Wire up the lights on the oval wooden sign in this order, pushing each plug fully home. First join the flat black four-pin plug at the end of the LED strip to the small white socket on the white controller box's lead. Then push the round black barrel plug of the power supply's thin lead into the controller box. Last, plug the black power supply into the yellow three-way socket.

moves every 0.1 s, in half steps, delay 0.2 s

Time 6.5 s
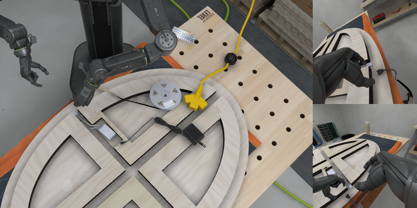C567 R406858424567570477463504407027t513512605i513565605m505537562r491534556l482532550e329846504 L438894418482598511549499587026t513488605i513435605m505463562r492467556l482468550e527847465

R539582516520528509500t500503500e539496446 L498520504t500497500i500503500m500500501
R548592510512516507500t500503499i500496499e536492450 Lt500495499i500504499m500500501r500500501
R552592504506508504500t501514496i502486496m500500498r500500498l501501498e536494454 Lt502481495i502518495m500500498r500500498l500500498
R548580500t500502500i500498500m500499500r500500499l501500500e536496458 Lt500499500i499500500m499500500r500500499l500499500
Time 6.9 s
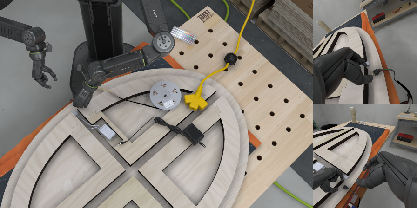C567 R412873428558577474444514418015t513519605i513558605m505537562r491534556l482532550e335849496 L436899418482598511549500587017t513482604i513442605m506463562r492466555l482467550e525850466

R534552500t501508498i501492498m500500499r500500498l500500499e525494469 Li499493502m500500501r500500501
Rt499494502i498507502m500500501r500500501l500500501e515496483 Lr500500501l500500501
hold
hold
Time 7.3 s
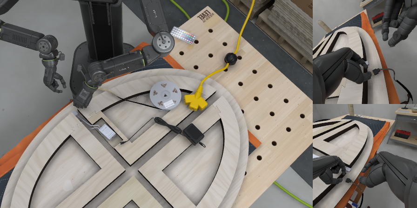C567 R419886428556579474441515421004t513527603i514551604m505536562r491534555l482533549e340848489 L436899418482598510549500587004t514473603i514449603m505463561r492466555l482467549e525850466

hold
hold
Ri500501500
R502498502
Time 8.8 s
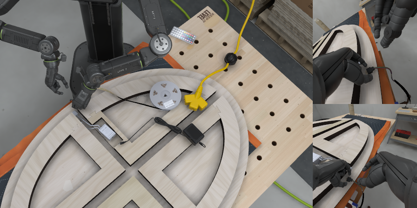C567 R421888428556579474441515421012t512522605i513556605m505537562r491534556l482533550e341848488 L434906420482598510549500587015t513480604i513441605m505463563r492466556l482467550e523854466

hold
hold
R502498502
Lt500497500i500504500
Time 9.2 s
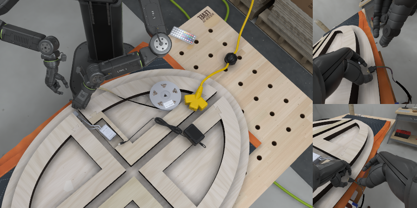C567 R421888428556579474441515421012t512522605i513556605m505537562r491534556l482533550e341848488 L434906420482598510550501587015t513480604i513441605m505463563r492466555l482467550e522854466

Lt500496500i500505500
Lt500496500i500505500
Lt500496500i500506500
Li500505500
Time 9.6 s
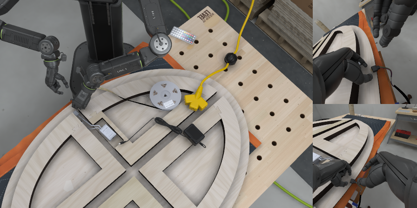C567 R421888428556579474441515421012t512522605i513556605m505537562r491534556l482533550e341848488 L434906420482598509550501587013t513478604i513443606m505463563r492466555l482467550e522854466

Lt500497500i501506500
Lt500497500i501506500
Lt500497500i501506500
Lt500496500i501506499
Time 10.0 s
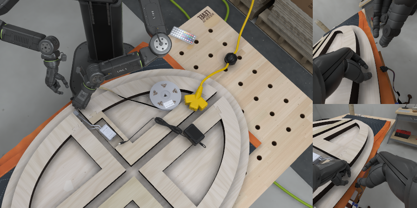C567 R421888428556579474441515421012t512522605i513556605m505537562r491534556l482533550e341848488 L434906420482598509550501587004t513474604i513450606m505463563r492466555l482467550e522854466

hold
Lt500496500
Lt500496500i500501500
hold
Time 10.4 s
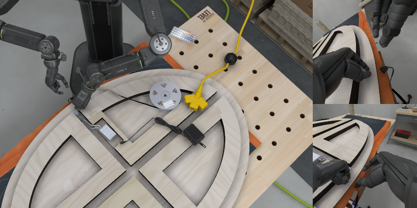C567 R421888428556579474441515421012t512522605i513556605m505537562r491534556l482533550e341848488 L434906420482598509550501587000t513470604i515457605m505463563r492466555l482467550e522854466

Lt500496500
Lt500498499
Lt500493498i501507498m500500498r500500499l500500499
Lt500495498i501506498m500500497r500500497l500500498
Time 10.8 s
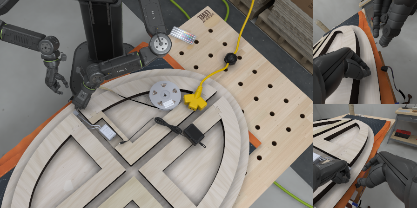C567 R421888428556579474441515421012t512522605i513556605m505537562r491534556l482533550e341848488 L434906420482598510550501587000t513467605i514457606m505463563r492466555l482467550e522854466

hold
Lm500500497l501500498
Lm500500497r500500498
Lr500499498l500499498
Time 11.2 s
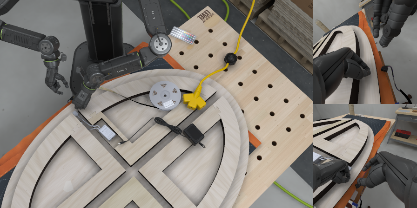C567 R421888428556579474441515421012t512522605i513556605m505537562r491534556l482533550e341848488 L434906419482598510550501587000t513466604i515458605m505463560r492466553l482467548e522854466

hold
Lt500496499i500504499
hold
hold
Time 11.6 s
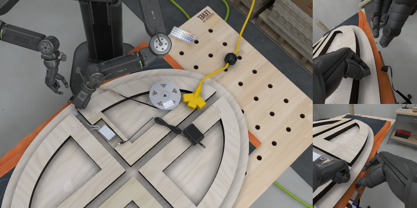C567 R421888428556579474441515421012t512522605i513556605m505537562r491534556l482533550e341848488 L434906420482598510550500587000t513467604i515458605m505463557r492466552l482466546e522854466

hold
hold
hold
hold
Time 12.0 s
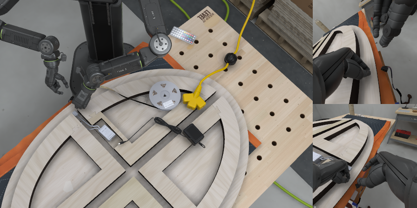C567 R421888428556579474441515421012t512522605i513556605m505537562r491534556l482533550e341848488 L434906420482598510550500587000t512467605i514458605m505463557r492465551l482466546e522854466

hold
Li501503499
hold
hold
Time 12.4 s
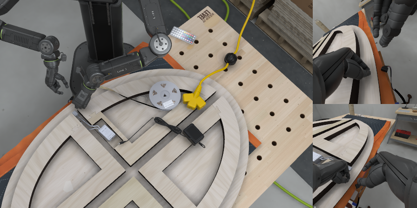C567 R421888428556579474441515421012t512522605i513556605m505537562r491534556l482533550e341848488 L434906420482598510550500587000t512467605i514458605m505463557r492466551l482466546e522854466

Li500502499
Lm500500501r500500501l501500501
Lt500496498i500501499
Lt500497499i500499500m500500502r500500502l500501502
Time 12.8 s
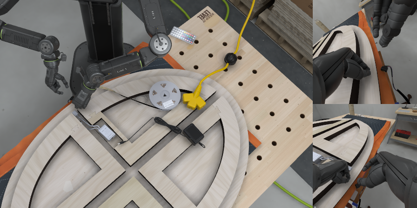C567 R421888428556579474441515421012t512522605i513556605m505537562r491534556l482533550e341848488 L434906420482598510550500587000t512467605i515459605m505463557r492466551l482466546e522854466

Lm500500502r500500502l500501502
Lt500495499i501500500
hold
Lt500496499
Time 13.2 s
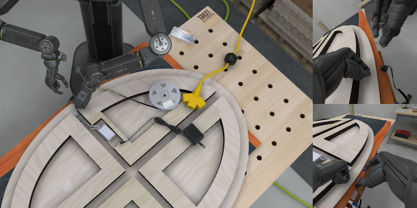C567 R421888428556579474441515421012t512522605i513556605m505537562r491534556l482533550e341848488 L434906420482598510550501587000t512468605i515459605m505463559r492466552l482467548e522854466

Li500499500
Lr500500501
Lm500500501
Lr500500501
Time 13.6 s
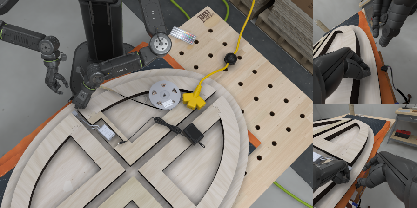C567 R421888428556579474441515421012t512522605i513556605m505537562r491534556l482533550e341848488 L434906420482598510550501587000t512468605i516459605m505463560r492466553l482467548e522854466

hold
hold
hold
hold
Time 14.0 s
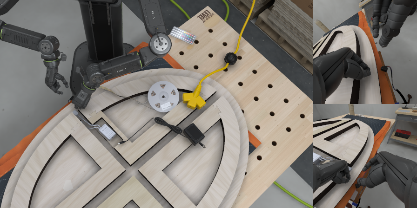C567 R421888428556579474441515421012t512522605i513556605m505537562r491534556l482533550e341848488 L434906420482598510550501587000t512468605i515459605m505464560r492466553l482467548e522854466

hold
hold
hold
hold
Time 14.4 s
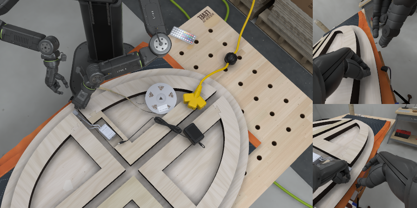C567 R421888428556579474441515421012t512522605i513556605m505537562r491534556l482533550e341848488 L434906420482598510550501587000t512468605i515459605m505463561r492466553l482467548e522854466

hold
hold
hold
L504492500t500498499i500498500e500488496
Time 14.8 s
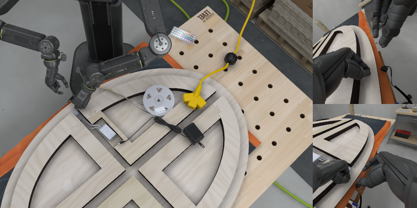C567 R421888428556579474441515421012t512522605i513556605m505537562r491534556l482533550e341848488 L434906420482598510550501587000t512468605i515459605m505463561r492466553l482467548e522854466

L504476500t500502499i500494501r500500501l500500501
L508460494t500510500i499485502m500500501r500500501
L512450491t500514500i498480502m500500502r500500502l500500501
L517446487i497481501
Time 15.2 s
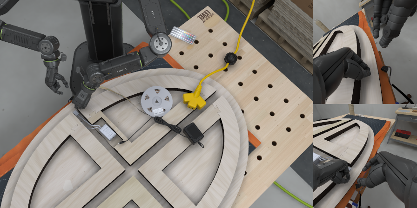C567 R421888428556579474441515421012t512522605i513556605m505537562r491534556l482533550e341848488 L434905420482598510550500587000t512468604i515458605m505463561r492466554l482467549e523853466

L521448483i498487499
L515462487t501502500i499493499
Lt501500500i500498498
Li500501498
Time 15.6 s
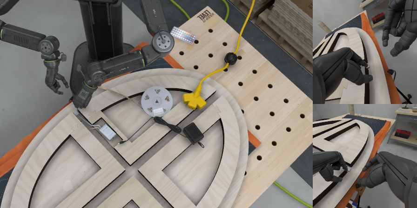C567 R421888428556579474441515421012t512522605i513556605m505537562r491534556l482533550e341848488 L436897417482598510550500587017t512481604i513440608m505463563r492466556l482467550e525848465

Lt500499500
hold
Lt500499500
hold
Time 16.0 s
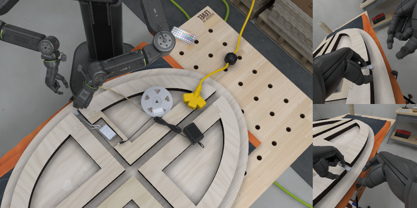C567 R421888428556579474441515421012t512522605i513556605m505537562r491534556l482533550e341848488 L437894416482598510550500587017t513481604i513440606m505463563r492466556l482467550e525847465

hold
hold
hold
hold
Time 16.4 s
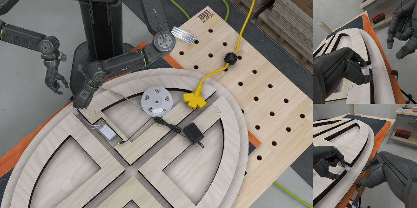C567 R421888428556579474441515421012t512522605i513556605m505537562r491534556l482533550e341848488 L437894416482598510550500587016t513481604i513440605m505463563r492466556l482467550e525847465

hold
hold
hold
hold
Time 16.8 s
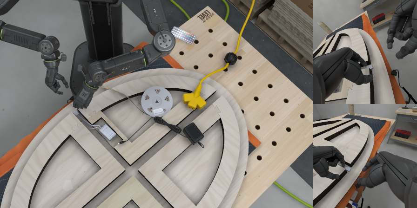C567 R421888428556579474441515421012t512522605i513556605m505537562r491534556l482533550e341848488 L437894416482598510550500587016t513481604i513440605m505463563r492466556l482467550e525847465

hold
hold
hold
hold
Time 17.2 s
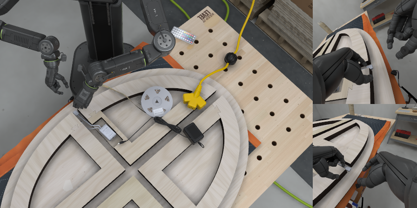C567 R421888428556579474441515421012t512522605i513556605m505537562r491534556l482533550e341848488 L437894416482598510550500587016t513481604i513440605m505463563r492466556l482467550e525847465

hold
hold
hold
hold
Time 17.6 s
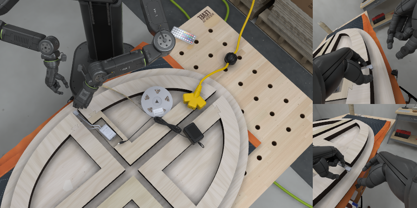C567 R421888428556579474441515421012t512522605i513556605m505537562r491534556l482533550e341848488 L437894416482598510550500587016t513481604i513440605m505463563r492466556l482467550e525847465

R475498487 L497502512494490502500t500498500i499501500
R451498470 L495504524490482506500i500501500
R432498457 L490508536484472507500t500492499i500507499m500500498r500500499
R430498457 L486508541482468509500t500498500i500503500m500500499r500500499
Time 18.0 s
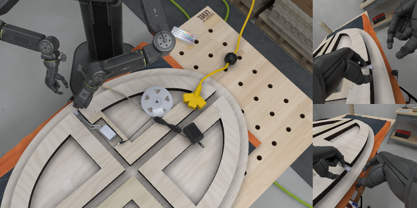C567 R420888427555579474441515421012t512522605i513556605m505537562r491534556l482533550e341848489 L437895416482598510549501587016t513480604i513440605m505463563r492466556l482467550e525847465

R447498470 L484508545479464511500t500494499i500505499
L484508545477464513500t500501501i500499501m500500501r500500501e487548515
L484508545477462513500t500496499i500503499r500499500e481550515
L486510543477462513500t500503501i500498501r500500501e473550515
